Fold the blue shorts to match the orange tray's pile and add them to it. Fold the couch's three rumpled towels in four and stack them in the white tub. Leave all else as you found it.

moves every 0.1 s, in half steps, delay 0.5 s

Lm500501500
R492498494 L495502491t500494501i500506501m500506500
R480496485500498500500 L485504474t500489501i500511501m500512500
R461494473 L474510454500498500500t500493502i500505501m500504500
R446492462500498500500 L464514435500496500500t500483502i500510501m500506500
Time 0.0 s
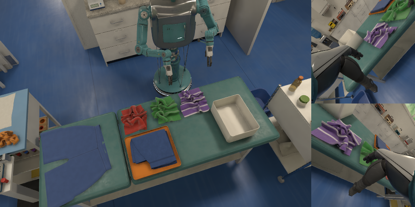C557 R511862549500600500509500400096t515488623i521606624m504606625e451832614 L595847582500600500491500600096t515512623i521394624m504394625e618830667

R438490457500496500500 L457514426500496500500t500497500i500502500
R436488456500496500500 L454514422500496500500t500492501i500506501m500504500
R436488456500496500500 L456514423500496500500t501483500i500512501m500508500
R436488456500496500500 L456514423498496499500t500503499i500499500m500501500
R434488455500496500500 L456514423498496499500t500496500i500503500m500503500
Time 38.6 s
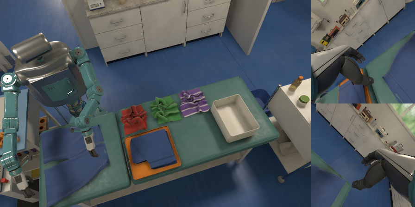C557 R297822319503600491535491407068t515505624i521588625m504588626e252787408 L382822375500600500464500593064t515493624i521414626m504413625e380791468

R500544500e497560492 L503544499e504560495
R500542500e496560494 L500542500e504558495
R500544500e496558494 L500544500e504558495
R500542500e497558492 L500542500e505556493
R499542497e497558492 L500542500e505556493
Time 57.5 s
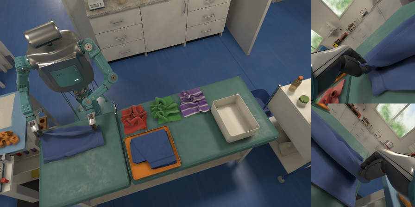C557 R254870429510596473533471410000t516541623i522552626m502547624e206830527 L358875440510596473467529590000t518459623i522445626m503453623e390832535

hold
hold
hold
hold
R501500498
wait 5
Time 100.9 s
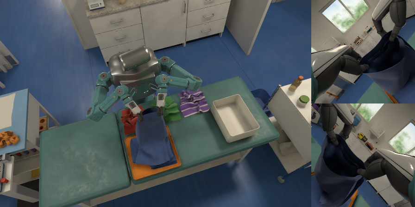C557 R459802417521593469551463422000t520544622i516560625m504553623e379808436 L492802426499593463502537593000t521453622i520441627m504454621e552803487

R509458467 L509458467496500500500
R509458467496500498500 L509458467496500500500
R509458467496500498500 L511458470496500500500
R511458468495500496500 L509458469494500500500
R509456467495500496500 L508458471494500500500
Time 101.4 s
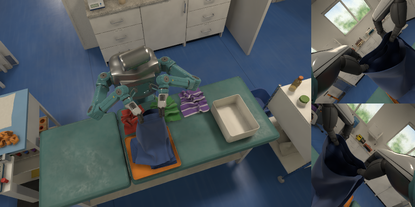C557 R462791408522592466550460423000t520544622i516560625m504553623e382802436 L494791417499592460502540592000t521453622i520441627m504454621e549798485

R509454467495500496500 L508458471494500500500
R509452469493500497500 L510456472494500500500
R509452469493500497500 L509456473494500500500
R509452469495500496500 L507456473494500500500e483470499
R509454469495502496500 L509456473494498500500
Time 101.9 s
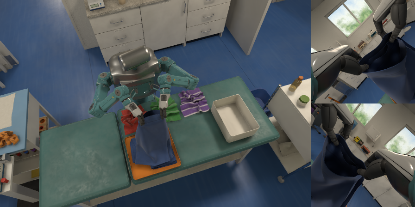C557 R464780400524590464550457425000t520544622i516560625m504553623e387795437 L497780409499590457502543590000t521452622i520441627m504454621e544793483

R509458467493502497500 L509458473494498500500
R510462465493500497500 L508462471493500501500
R511468463495498496500 L509470469493500501500
R511472463495498496500 L509474467492498499500
R511476459493496495500 L510478465492496499500
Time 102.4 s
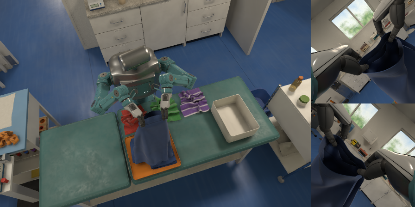C557 R467769392526588461549453427000t520544622i516560625m504553623e392789438 L499770402499588453502547588000t521452622i520441627m504454621e540787482

R512480455492494494500 L508480464491492501500
R514482452492492494500 L510484461491492501500
R514484452492492494500 L510486461489492500500
R512486455493494495500 L508488464492492499500
R510490461493494497500 L507490468492494499500
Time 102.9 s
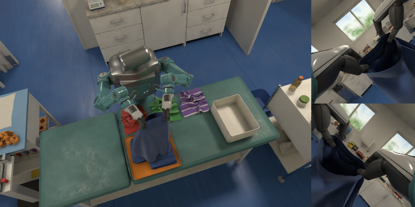C557 R470759381529585457548448429000t520544622i516560625m504553623e399782442 L501760393500585448501552585000t521453622i520441627m504454621e533781481

R508494471494496498500 L506494476494494500500
R507496479496498498500 L505498483496496500500
R503498488 L502498490
R502498496498500499500
hold
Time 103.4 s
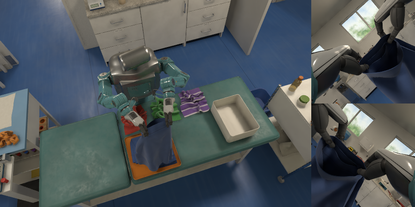C557 R473755369536581454550442436000t520545622i516560625m504553623e408776446 L504756383503581442495558581000t521453622i520441627m504454621e526779479

hold
R499498502
hold
hold
hold
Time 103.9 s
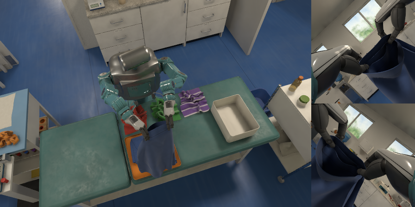C557 R474755365537580453551440438000t520545622i516560625m504553623e411773450 L505755379505580440494560580000t521453622i520441627m504454621e524778478

hold
hold
hold
hold
hold
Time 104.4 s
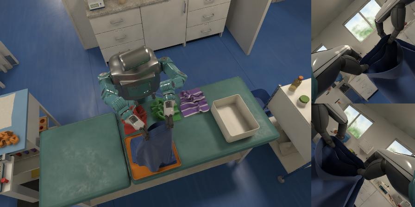C557 R474755365537580453550440438000t520545622i516560625m504553623e411773449 L505755379505580440494560580000t521453622i520441627m504454621e524778478

hold
hold
hold
hold
hold
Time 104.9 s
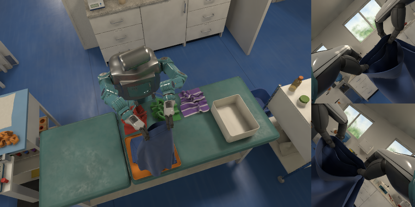C557 R474755365537580453550440438000t520545622i516560625m504553623e411773449 L505755379505580440494560580000t521453622i520441627m504454621e524778478

hold
hold
hold
hold
hold
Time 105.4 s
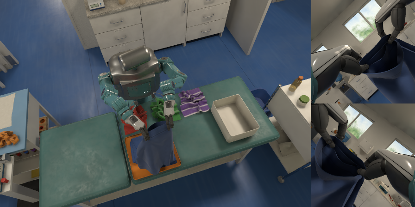C557 R474755365537580453550440438000t520545622i516560625m504553623e411773449 L505755379505580440494560580000t521453622i520441627m504454621e524778478

hold
hold
hold
hold
hold
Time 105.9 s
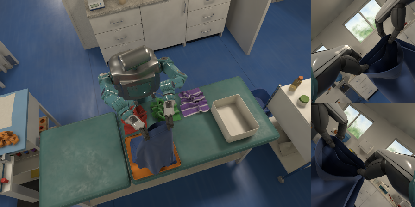C557 R474755365537580453550440438000t520545622i516560625m504553623e411773449 L505755379505580440494560580000t521453622i520441627m504454621e524778478

hold
hold
hold
hold
hold
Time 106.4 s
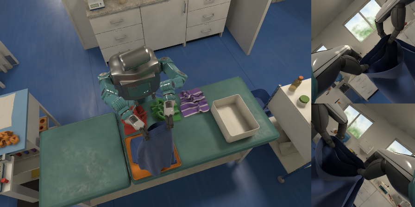C557 R474755365537580453550440438000t520545622i516560625m504553623e411773449 L505755379505580440494560580000t521453622i520441627m504454621e524778478

hold
hold
hold
hold
hold
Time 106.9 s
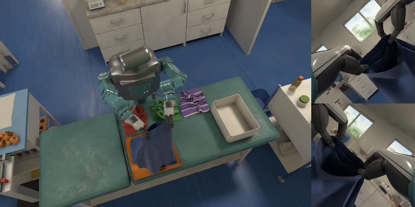C557 R474755365537580453550440438000t520545622i516560625m504553623e411773449 L505755379505580440494560580000t521453622i520441627m504454621e524778478

hold
hold
hold
hold
hold
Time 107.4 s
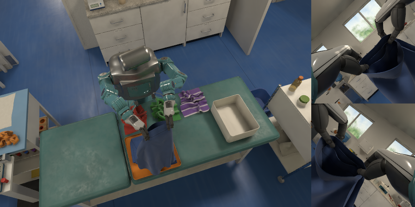C557 R474755365537580453550440438000t520545622i516560625m504553623e411773449 L505755379505580440494560580000t521453622i520441627m504454621e524778478

hold
hold
hold
hold
hold
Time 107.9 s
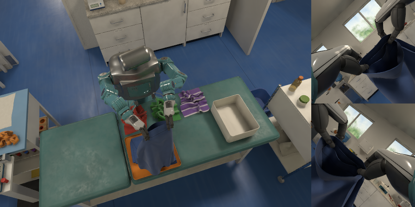C557 R474755365537580453550440438000t520545622i516560625m504553623e411773449 L505755379505580440494560580000t521453622i520441627m504454621e524778478

hold
hold
R498506504 L498508504
R499516508 L498516510
R495528511502500501500 L496526514502500501500
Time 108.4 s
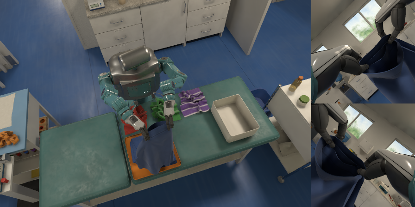C557 R474755365537580453550440438000t520545622i516560625m504553623e411773449 L505755379505580440494560580000t521453622i520441627m504454621e524778478

R496530516504500502500 L495530517504500500500
R493528521e465534475 L493530521504500500500
R492526525504500502500e463528480 L494524524
R490522528506500502500 L494520526504500502500
R491518531 L492516529506502500500e522508509
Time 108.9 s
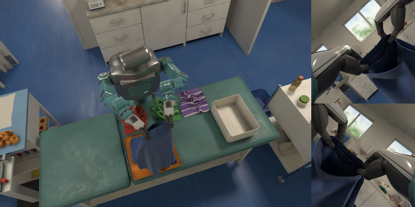C557 R474757366537580453550440438000t520545622i516560625m504553623e406780444 L504758380505580440494560580000t521453622i520441627m504454621e528781478

R490512535504500502500 L491512533e523502512
R489512537503502503500 L491510533504502500500
R489510537505502504500 L491512533506502500500
R489512537505502504500 L491512533506502502500
R488510538506502502500 L491510533504502502500
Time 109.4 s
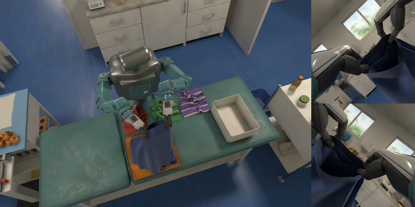C557 R472764372536582455551443436000t520545622i516560625m504553623e398787439 L503765386504582443494558582000t521453622i520441627m504454621e534786479

R488510538504502502500 L492510534504502500500
R489510537503502503500 L493512532504504500500
R490512535505502504500 L492512529506504500500
R492512536505502504500 L492510529
R490512535504504502500 L491510531504502500500
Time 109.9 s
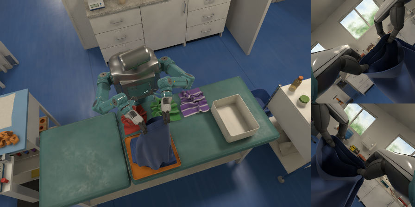C557 R469767381533584457551446433000t520545622i516560625m504553623e392791438 L500768395503584446495554584000t521453622i520441627m504454621e539788481

R490512535504504502500 L491512531504504500500
R490512535505502504500 L492512529506504500500
R490512535505502504500 L492512529
R490514535503502503500 L492514529504502500500
R492516536504502502500 L492514529504502500500
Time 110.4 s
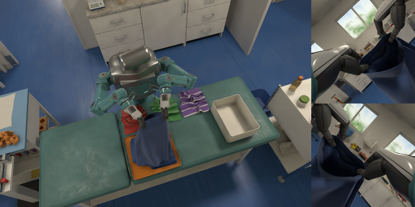C557 R467771391530586459551449431000t520545622i516560625m504553623e388793437 L498771403502586449497551586000t521453622i520441627m504454621e542789483

R492516536504502502500 L493516527506502500500
R491516533505502504500 L491516527
R489516530505502504500 L491518527504502500500
R492516529 L492516525504504500500
R494514526502502501500 L495514522e508502506
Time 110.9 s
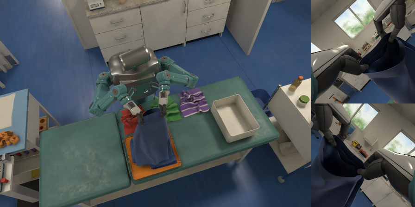C557 R464774399528588461550452428000t520544622i516560625m504553623e386794437 L496774411501588452499548588000t521453622i520441627m504454621e544791484

R495510517 L496510516e507500505
R497508512501502503500 L495506511502500501500e505498504
R497504507 L498504506
R498500504502500501500
hold
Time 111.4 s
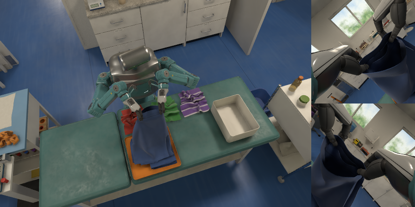C557 R462779409525589463550455426000t520544622i516560625m504553623e384796436 L494779418500589455501545589000t521453622i520441627m504454621e547793485

hold
hold
hold
hold
hold
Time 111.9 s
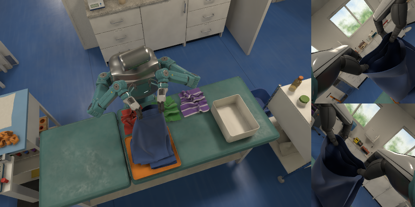C557 R461781411524590464549456425000t520544622i516560625m504553623e384797436 L493781420499590456501544590000t521453622i520441627m504454621e548793486

hold
R498502510 L498502510503502499500
R494506519502500501500 L494506519
R492510529503500503500 L493510527504500500500
R491516533503500503500 L491514533504500500500
R491522533503500503500e489502500 L491520533504500500500
R489526530504500502500e480496502 L491528531504500500500
R491530527504500502500e477494503 L491534527504500500500
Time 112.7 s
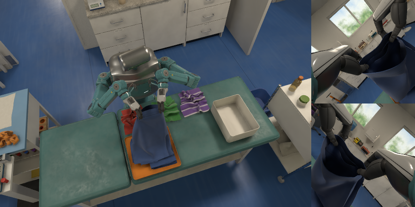C557 R461781412524590464549457425000t520544622i516560625m504553623e383797436 L493781421499590457502543590000t521453622i520441627m504454621e548793486

R494536526504500502500e480500502 L492536525504500500500
R494540524505500504500e478502501 L494540524504500500500
R493542521e477500503 L496542520504500500500
R494540519504500502500e482508501 L495540517504500500500
R496542516506500502500e487514499 L494542515506500500500
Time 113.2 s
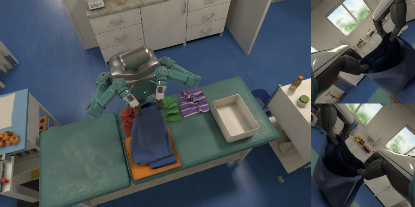C557 R458787420522591466550459424000t520544622i516560625m504553623e379797437 L491787429499592460502540592000t521453622i520441627m504454621e550795487

R496544514 L495544513506500500500
R496544514505500504500 L496544514506500500500
R495544511505500504500 L496544514504500500500
R496544509505500504500 L498544510504500500500
R500542506 L498542506506500500500
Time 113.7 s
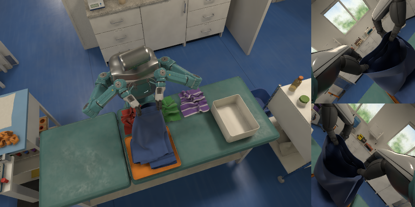C557 R457797426521593469551463422000t520544622i516560625m504553623e375799437 L489797435500593463502537593000t521453622i520441627m504454621e552800487

R501538503506500502500 L499538502506500500500
R503532493507500505500 L503534493507500499500
R507528479507500505500 L506528481507500499500
R509526467505500504500 L510526465508500501500
R511524457506500502500 L511524457506500500500
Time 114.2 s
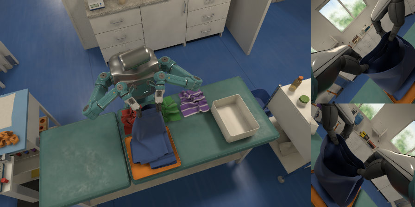C557 R456809429518594473552467421000t520544622i516560625m504553623e373805437 L488809438499594467502533594000t521453622i520441627m504454621e553806488

R512522455506500502500 L512522455506500500500
R513522458505500504500 L511522459506500500500
R513520460505500504500 L513520460506500500500
R512520462 L512520462504500500500
R512520462504500502500 L512520462504500500500e497502497
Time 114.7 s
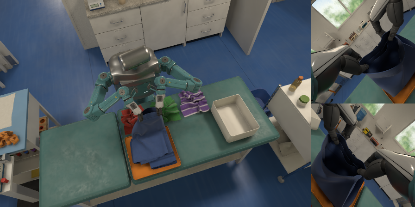C557 R457818424515596477553473420000t520544622i516560625m504553623e373810436 L490818433499596473502527596000t521453622i520441627m504454621e554811488

R513520460504500502500 L510520461504500500500
R513520460505500504500 L513518460504500500500
R512520462 L513520460504500500500
R511520463504500502500 L512522462504500500500
R509522463504500502500 L509522463504500500500
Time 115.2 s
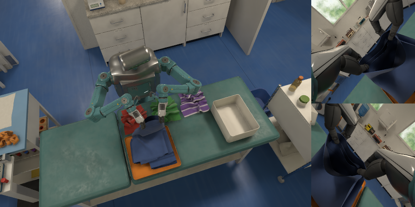C557 R460823413512598482554478418000t520544622i516560625m504553623e375813436 L493823423499598479502521598000t521453622i520441627m504454621e552814487

R510524465505500504500 L510522465504500500500
R509524467 L509524467504500500500
R509526467504500502500 L509528469504500500500
R509530469504500502500 L509530469504500500500
R510532472504500502500 L511532470504500500500
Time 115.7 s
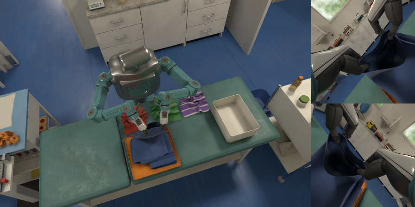C557 R463829403509599486554483418000t520544622i516560625m504553623e379815436 L496829412500599484502516599000t521453622i520441627m504454621e550815485

R508534471503500503500 L508534471504500500500
R508534471503500503500 L507534473504500500500
R509534473503500503500 L509536473504500500500
R508536475504500502500 L508536475504500500500
R506538474506500502500 L508536475504500500500
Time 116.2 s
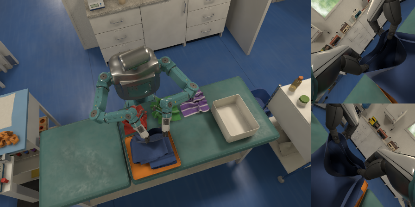C557 R466836395507599490555488417000t520544622i516560625m504553623e383818435 L498836404500599489502511599000t521453622i520441627m504454621e546818482

R506538474 L506536474
R507536477503500503500 L507538477504500500500
R507538479503500503500 L507540479e487506495
R507538479503502503500 L507538479504500502500
R505534483t499525487 L506532481
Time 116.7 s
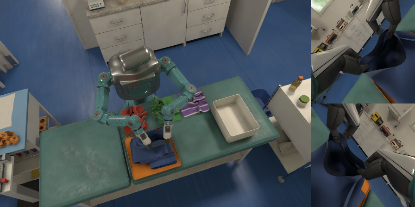C557 R468845388505600493555492417000t520544622i516560625m504553623e386820436 L500845398500600493502507600000t521452622i520441627m504454621e543820481

R504528484502500501500 L504530486503500499500
R503522488 L502522490503500499500
R501516492502500501500i504477490 L503516493
L502508496
R500504500
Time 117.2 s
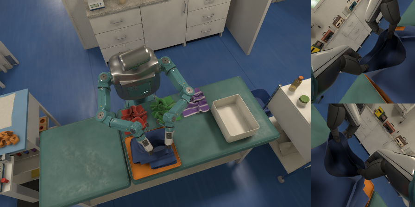C557 R470856382501600497555497416000t520544622i516560625m504553623e392823437 L502856391500600497503503600000t521452622i520441627m504454621e539823479

hold
R500500500
hold
hold
hold
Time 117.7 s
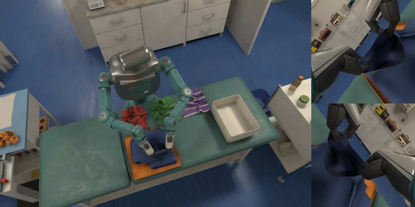C557 R470860380501600499555499416000t520544622i516559625m504553623e394824437 L502860389500600499503501600000t521452622i520441627m504454621e537824478

R501500498 L501502498
R502504496 L502504496
R500508494502500501500 L502508494503500499500
R501510492 L503508493
R501508492501500503500 L501508492502500501500
R503508493 L503508493502498501500
R503508493502500501500 L503510493
R501510492502500501500 L501510492503500499500
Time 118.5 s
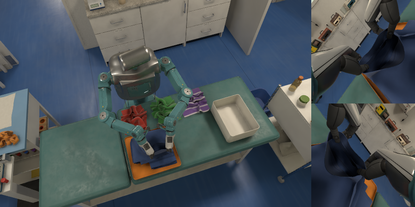C557 R470861379501600499555499416000t520544622i516559625m504553623e395825437 L503861389500600499502501600000t521452622i520441627m504454621e536824477

R501510492 L501510492
R500510494502500501500 L503508493
R502510494 L503510493502500501500
R503510493501500503500 L502510494
R501510492501500503500 L502508494503500499500
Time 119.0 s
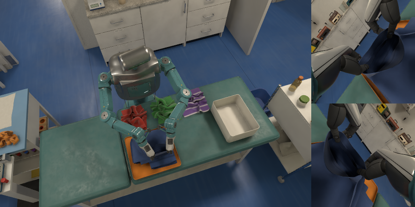C557 R471863377500600501555501416000t520544622i516559625m504553623e398824437 L503863387500600501502499600000t521452622i520441627m504454621e533825476

R500508494 L503510493
R500508494502500501500 L501510492503500499500
R501510492 L502510494
R503510493502500501500 L502508494502500501500
R502510494503502503500 L502510494504500500500
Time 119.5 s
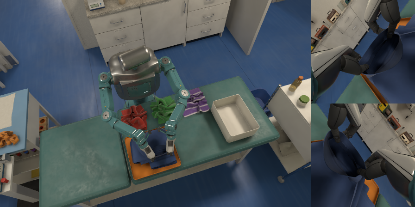C557 R471866376499600502555502416000t520544622i516559625m504553623e400825438 L503866385500600502502498600000t521452622i520441627m504454621e531825475

R500510494 L502510494
R502510494502500501500 L502510494503500499500
R501510492502500501500 L503510493502498501500
R501510492503500503500 L501510492504500502500
R502508494 L502510494504500500500
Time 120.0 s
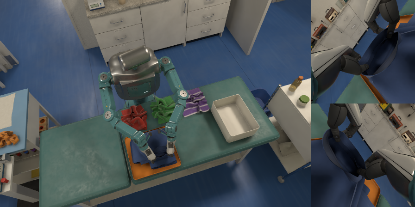C557 R472868374498600504555505417000t520544622i516559625m504553623e405824439 L504868383500600505502495600000t521452622i520441627m504454621e527824474

R502508494502500501500 L502510496
R500510494502500501500 L502510494503500499500
R500510496502500501500 L502510496
hold
hold
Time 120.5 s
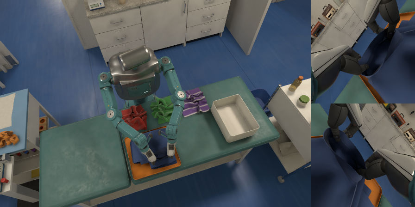C557 R472871372495600506555508417000t520544622i516559625m504553623e410823440 L505871382500600508502492600000t521452622i520441627m504454621e522823472

hold
L501500498
hold
hold
hold
